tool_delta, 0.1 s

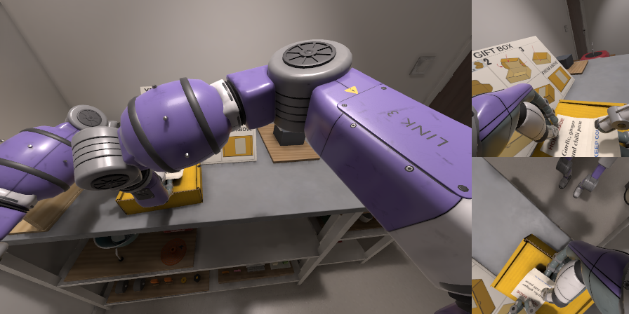R -196 311 308, -20 40 89, 8 92 -39, 17, tips 15 30 124, 24 63 125, 6 62 125, -10 40 66. L -213 327 403, 33 94 -4, -61 18 -77, 3, tips 15 -38 125, 24 -57 125, 6 -56 125, -10 -40 66. Base. Head -17 38. Camera 1274, 0 61 79, 100 0 0

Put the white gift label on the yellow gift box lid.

R501506500500500499508t500500500i500500500m501516503r500500500 L497501508499500500507t494507500i500500500m500500500r500500499 E501500
